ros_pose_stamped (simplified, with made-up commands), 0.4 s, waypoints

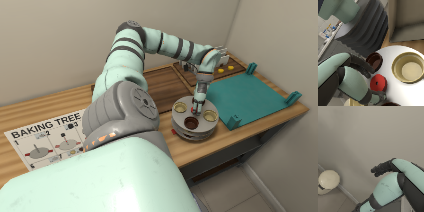R 402 -541 383, 0 0 -100, 100 0 0, 81, tips 13 -10 103, 18 89 104, 3 90 105. L 323 392 132, -1 1 -100, 56 83 0, 41, tips 13 -12 105, 18 -66 105, 3 -66 105. Base. Head 67 48. Camera 36 72 612, 24 61 -75, 92 -39 -3
right_pose: {position: {x: 0.4021, y: -0.5409, z: 0.3834}, orientation: {x: -0.707, y: -0.707, z: -0.002, w: 0.000}}
right_gripper: {position: 0.0806}
right_thumb: {thumb_x: 0.0126, thumb_y: -0.0104, thumb_z: 0.1033}
right_index: {index_x: 0.0178, index_y: 0.0890, index_z: 0.1043}
right_middle: {middle_x: 0.0034, middle_y: 0.0896, middle_z: 0.1053}
left_pose: {position: {x: 0.3235, y: 0.3923, z: 0.1317}, orientation: {x: -0.290, y: -0.957, z: -0.002, w: 0.006}}
left_gripper: {position: 0.0411}
left_thumb: {thumb_x: 0.0127, thumb_y: -0.0122, thumb_z: 0.1046}
left_index: {index_x: 0.0178, index_y: -0.0660, index_z: 0.1052}
left_middle: {middle_x: 0.0029, middle_y: -0.0659, middle_z: 0.1053}
base: {forward: 0.0000, left: 0.0000, turn_left: 0.000}
head: {pan: 1.175, tilt: 0.844}

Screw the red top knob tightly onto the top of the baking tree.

right_pose: {position: {x: 0.4009, y: -0.5410, z: 0.3835}, orientation: {x: -0.707, y: -0.707, z: -0.001, w: 0.000}}
right_thumb: {thumb_x: 0.0126, thumb_y: -0.0103, thumb_z: 0.1033}
left_pose: {position: {x: 0.3225, y: 0.3914, z: 0.1243}, orientation: {x: -0.059, y: -0.998, z: -0.001, w: 0.003}}
left_gripper: {position: 0.0323}
left_thumb: {thumb_x: 0.0127, thumb_y: -0.0197, thumb_z: 0.1036}
left_index: {index_x: 0.0178, index_y: -0.0615, index_z: 0.1052}
left_middle: {middle_x: 0.0032, middle_y: -0.0633, middle_z: 0.1053}
